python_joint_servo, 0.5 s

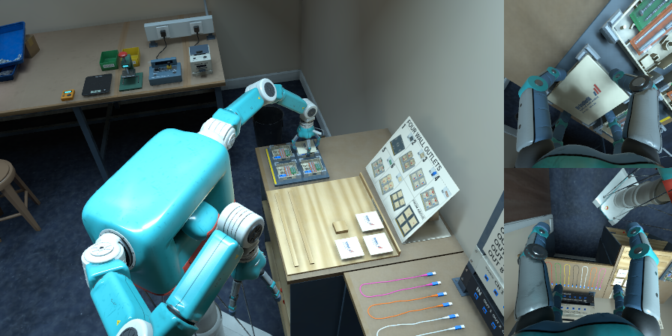R joints 96 53 -49 103 113 -115 -11, 382 -172 1314, 0 0 -100, 0 100 0, 126, tips 0 -73 123, 72 0 123, 0 72 123, -72 0 123. L joints -11 88 -45 52 -49 49 -111, 123 797 865, 0 -1 -100, 59 -81 1, 83, tips 0 48 124, 48 0 123, 0 -48 124, -48 0 123. Torso joints 567. Base. Camera 682 -598 2170, -38 62 -69, 88 47 -7
right.servo_j([1.675, 0.923, -0.858, 1.797, 1.971, -1.999, -0.199])
right.gripper.move(0.126)
right.move_thumb(0.000, -0.073, 0.123)
right.move_index(0.072, 0.000, 0.123)
right.move_middle(0.000, 0.072, 0.123)
right.move_ring(-0.072, 0.000, 0.123)
left.servo_j([-0.185, 1.541, -0.783, 0.901, -0.852, 0.855, -1.938])
left.gripper.move(0.083)
left.move_thumb(0.000, 0.048, 0.124)
left.move_index(0.048, 0.000, 0.123)
left.move_middle(0.000, -0.048, 0.124)
left.move_ring(-0.048, 0.000, 0.123)
torso.move(0.567)
base.move(0.000, 0.000, 0.000)

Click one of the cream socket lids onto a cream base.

right.servo_j([1.676, 0.921, -0.859, 1.796, 1.971, -1.999, -0.199])
left.servo_j([-0.168, 1.516, -0.789, 0.876, -0.867, 0.856, -1.942])
left.gripper.move(0.067)
left.move_thumb(0.000, 0.045, 0.124)
left.move_index(0.042, 0.000, 0.123)
left.move_middle(0.000, -0.042, 0.123)
left.move_ring(-0.042, 0.000, 0.123)
base.move(0.000, 0.000, -0.001)
